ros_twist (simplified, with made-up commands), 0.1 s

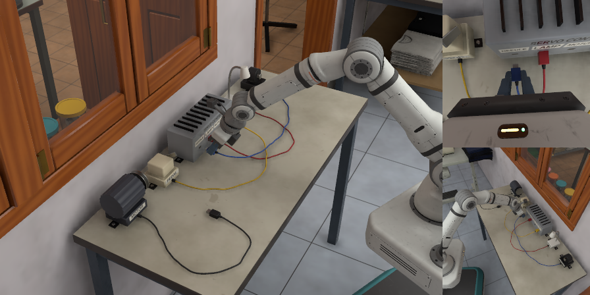R 636 401 813, 44 19 -88, 39 -92 0, 19. Camera -548 1255 1925, 64 -48 -60, -60 -80 -1

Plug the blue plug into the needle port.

twist: {linear: {x: 0.003, y: 0.004, z: 0.001}, angular: {x: 0.00, y: 0.00, z: 0.00}}
gripper: {position: 0.000}
